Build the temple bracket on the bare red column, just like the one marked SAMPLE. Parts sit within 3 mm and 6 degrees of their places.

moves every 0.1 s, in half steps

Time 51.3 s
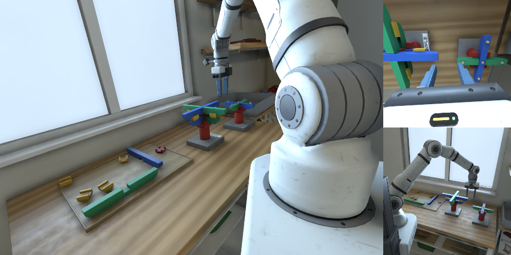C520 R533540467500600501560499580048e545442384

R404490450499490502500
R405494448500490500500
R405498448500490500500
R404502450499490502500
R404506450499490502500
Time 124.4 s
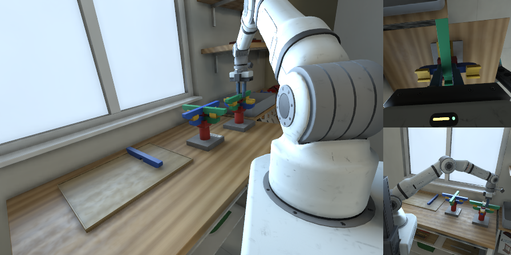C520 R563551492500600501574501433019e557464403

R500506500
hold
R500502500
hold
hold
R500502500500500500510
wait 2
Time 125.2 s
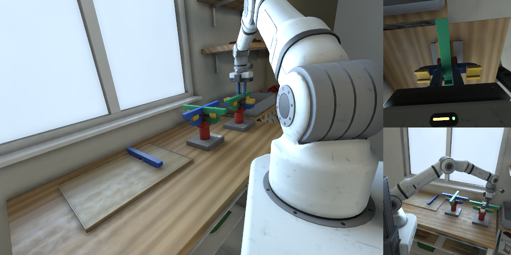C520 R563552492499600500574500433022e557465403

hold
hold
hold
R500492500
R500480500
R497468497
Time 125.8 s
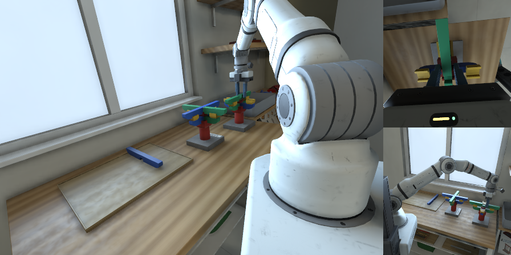C520 R563551492500600500574500433029e557464403

R492458494
R474456480500498500504
R449462463500492500500
R429470448500484500500
R418478438498474499500
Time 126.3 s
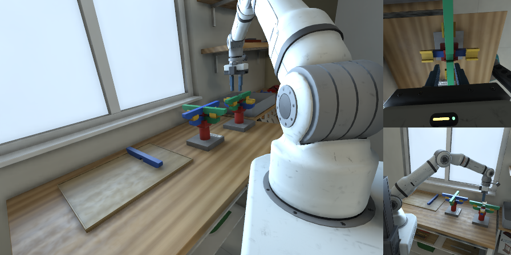C520 R553541485500600501578501437033e552454395

R415484435498468499500
R413488434500466500500
R413490434500464500500
R413494434500464500500
R412496436499464502500
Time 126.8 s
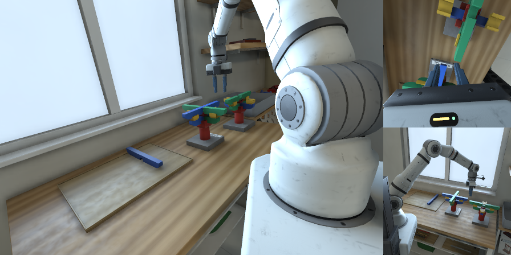C520 R530538467500600501594500465033e542441382

R413498434497466501500
R413502434498466499500
R412504436500464500500
R412506436500464500500
R413508434499466502500
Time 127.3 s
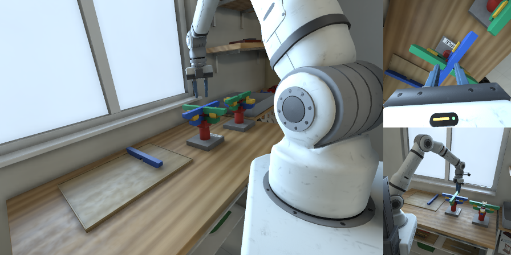C520 R506538450500600501600500497033e533435371

R413512434499466502500
R415514435500464500500
R414518437498464499500
R414520437497464501500
R414526437499466502500
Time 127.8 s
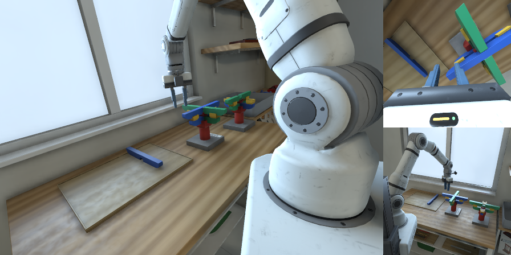C520 R483543432500600500595500530033e524434365

R417530436500466500500
R418536438500464500500
R419542441499464502500
R422550443499464502500
R428558445500466500500
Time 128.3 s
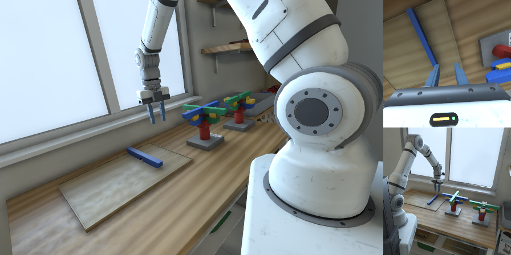C520 R464551417500600500583500556033e512437361

R437568453500470500500
R450576463499474502500
R466572477499482502500
R481564488500490500500
R490548493
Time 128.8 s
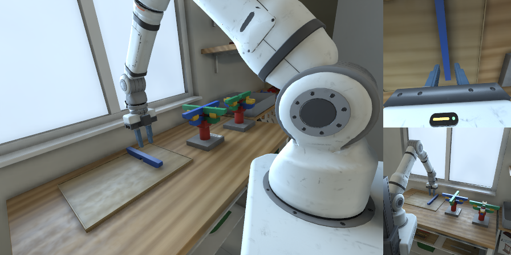C520 R450572407501600500567500574033e499446364

R497532497
R500516500
hold
hold
hold
R500508500
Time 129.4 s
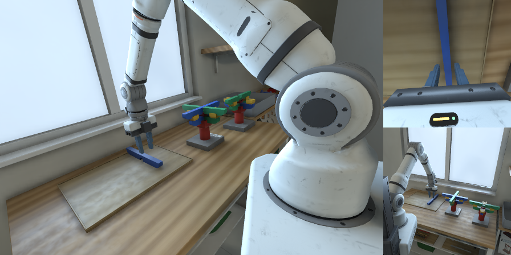C520 R449576407500600500567500575033e497448365

R500518500
R500530500
R500538500
R500538500
R499532502
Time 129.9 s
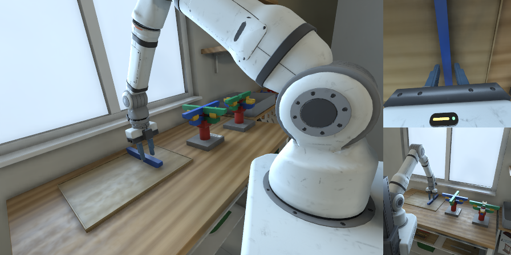C520 R449584407500600500567500575033e494453368

R500520500
R500512500
hold
hold
R500500500499500502467
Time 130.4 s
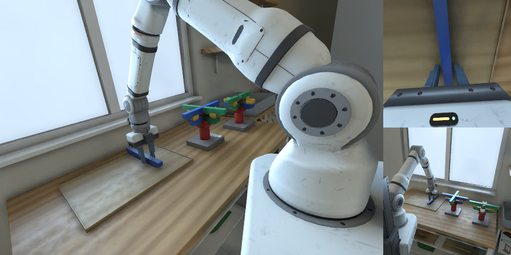C520 R449587407500600500567500575033e493455369

hold
R502500501500500500500
hold
hold
hold
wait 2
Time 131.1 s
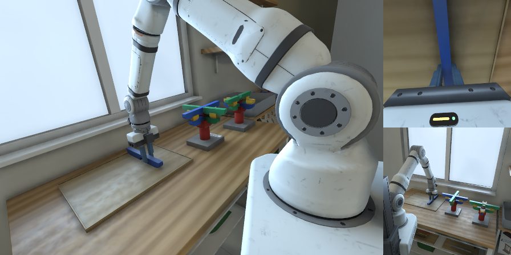C520 R449587407500600500567500575019e493455369

R500486500
R500470500
R504444502
R509422504
R521406511
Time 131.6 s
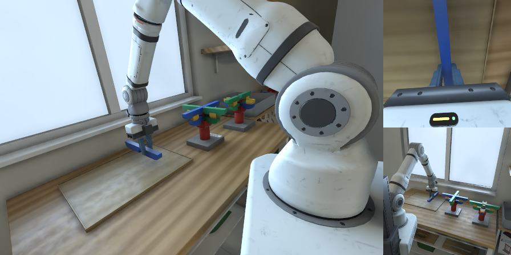C520 R450577407500600500567500575019e498448366

R531400518
R544402525
R552410531
R561420540
R568426545
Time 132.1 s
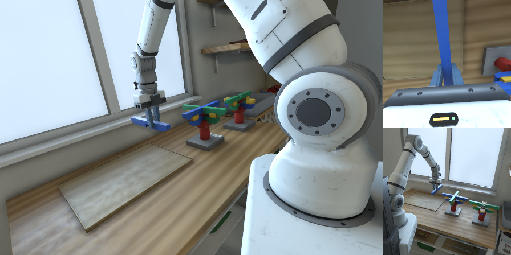C520 R462552415500600500567500575019e513436361

R575434548
R579442549
R583452551
R585458554
R589464556
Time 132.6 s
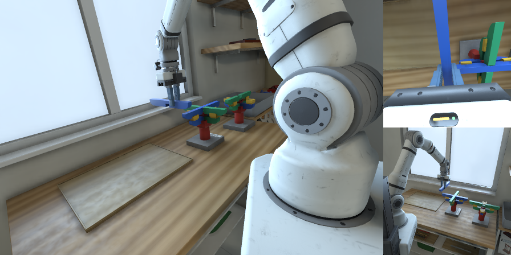C520 R483537428499600500567501575019e526431360

R589470556
R591474557503502499500
R591478557
R590482559
R592486559500500500500
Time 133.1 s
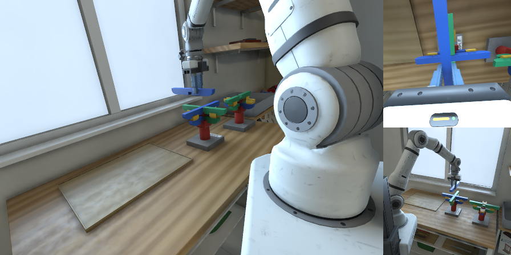C520 R508531444499600500567500574019e536431364

R593490558
R593494558
R593496558
R592500559
R593504558
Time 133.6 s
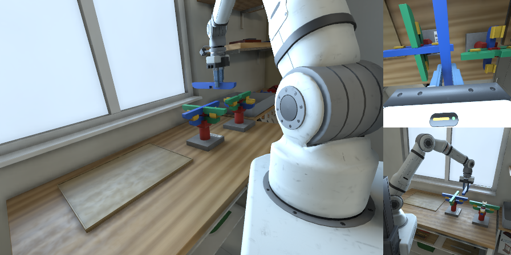C520 R530529458499600500567501574019e544435374

R593510558
R593514558
R590518559
R585524554
R575530548
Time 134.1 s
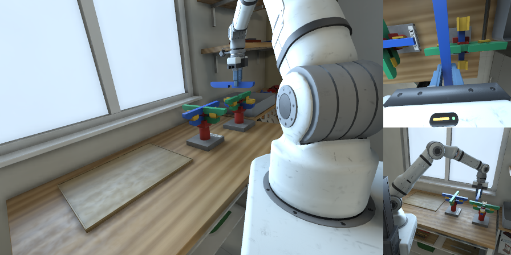C520 R557534475499600500567501574019e554445387

R558534536
R541536526
R520530513
R508520506
R502508501
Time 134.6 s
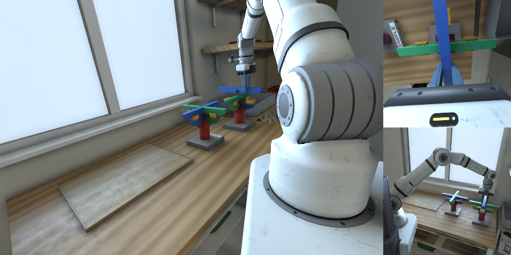C520 R566542481499600500567501574019e559452393

hold
R498500499
R498500499500502500500
hold
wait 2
R498502499
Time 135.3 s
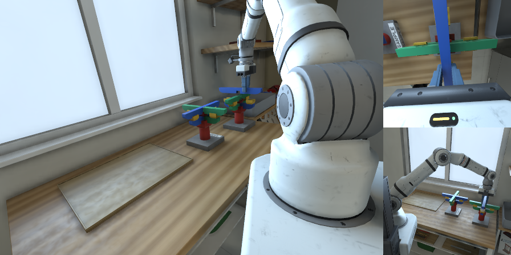C520 R566543481499600500568500574019e559452393

R498504499
R498508499502500501500
R500510500
R500510500
R500508500
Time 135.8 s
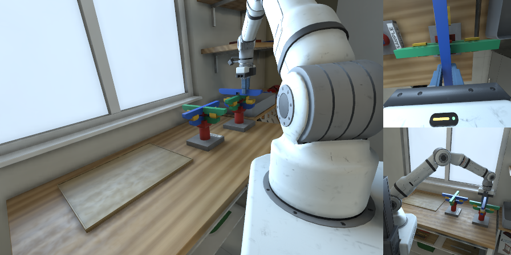C520 R566545481499600501568500574019e559452393

R500508500
R500510500
R500510500
R499510502
R500510500
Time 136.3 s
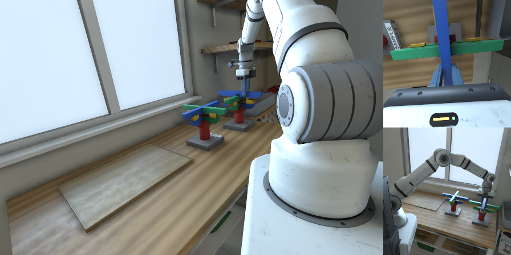C520 R566548481499600501568500574019e559453394

R500510500
R500510500
R500510500
R500510500
R500508500
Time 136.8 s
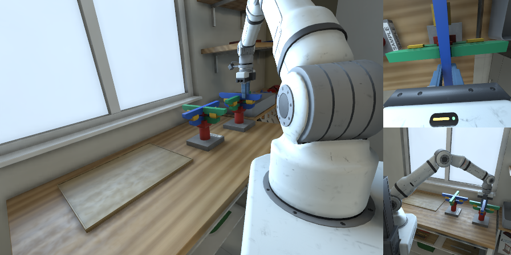C520 R566551481499600501568500574019e559454395

R500506500
R500506500
R500504500
R500502500
hold
hold
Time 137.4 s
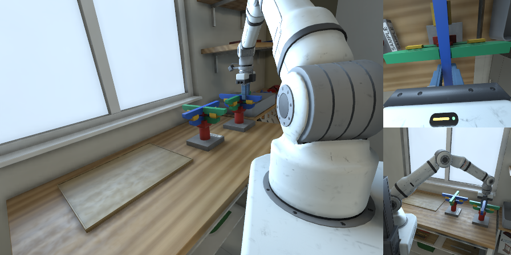C520 R566552481499600501568500574019e559455396

R500500500500500500514
hold
hold
hold
R501492498
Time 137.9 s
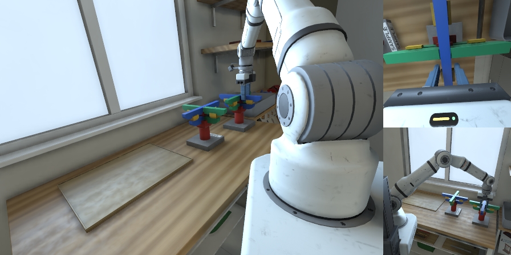C520 R566552481499600501568500574033e559455396

R501480498
R500456496500500500540
R500428491500500500540
R499416473500500500540
R500418450500500500540
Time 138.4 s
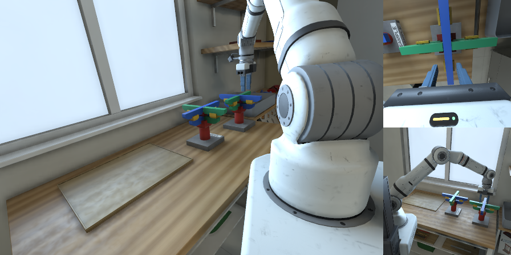C520 R566539478499600501568500574046e558448390

R501436437500500500540
R499458436498500499540
R498480449497500501540
R500492465497500501537
R502498481
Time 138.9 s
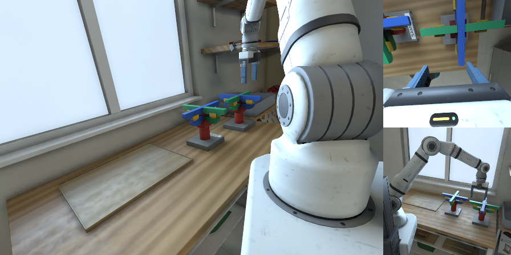C520 R566528465499600501568500573087e558437377

R501500494500500500500
hold
R500500500
hold
hold
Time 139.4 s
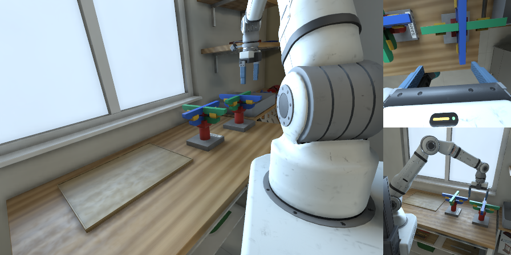C520 R566528463499600501568500573110e558436376

hold
hold
hold
hold
hold
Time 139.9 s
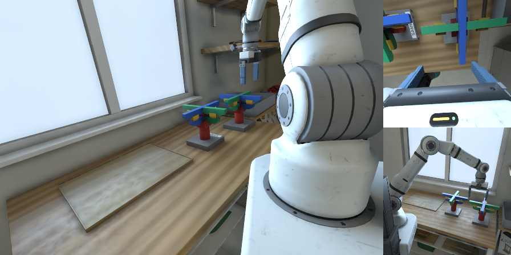C520 R566528463499600501568500573110e558436376

done
